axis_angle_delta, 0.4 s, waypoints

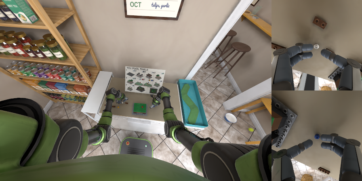R 513 -139 35, 0 0 -100, 71 -70 0, 19, tips 0 -18 130, 12 17 131, -12 17 131. L 515 211 36, 0 0 -100, 38 -92 0, 19, tips 0 19 129, 12 -17 131, -12 -17 130. Base. Camera 103 9 946, 53 7 -84, 13 -99 0

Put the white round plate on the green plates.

right position: 0.0 0.0 0.0; rotation: -0.03 0.09 -1.00 0.5; gripper: 1.9; thumb: 0.0 0.0 0.0; index: 0.0 0.0 0.0; middle: 0.0 0.0 0.0
left position: -0.1 -0.1 -2.4; thumb: 0.0 -0.1 0.0; index: 0.0 -0.1 0.0; middle: 0.0 -0.1 0.0
base: 0.0 0.0 0.0
